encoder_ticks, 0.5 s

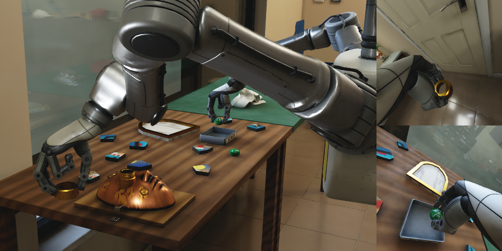R joints 54 100 -75 86 -95 35 -148, 572 -620 877, 0 0 -100, 93 -38 0, 28, tips 15 26 134, 26 70 136, 6 70 135, -11 47 60. L joints 114 71 -125 128 61 -70 125, 614 303 970, 0 0 -100, -77 -64 0, 40, tips 14 -22 134, 26 -78 135, 7 -77 135, -11 -46 60. Torso joints 648. Base. Camera 46 1139 1389, 33 -90 -28, -94 -35 2
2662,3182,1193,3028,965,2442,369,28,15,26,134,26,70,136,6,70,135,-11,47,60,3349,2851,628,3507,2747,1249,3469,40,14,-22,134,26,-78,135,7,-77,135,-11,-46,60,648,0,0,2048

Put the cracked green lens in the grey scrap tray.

2643,3166,1187,3031,937,2417,403,13,15,42,131,24,61,133,7,64,132,-11,47,60,3350,2851,628,3507,2747,1249,3469,25,18,-61,121,23,-60,130,7,-60,129,-11,-46,60,648,0,0,2048
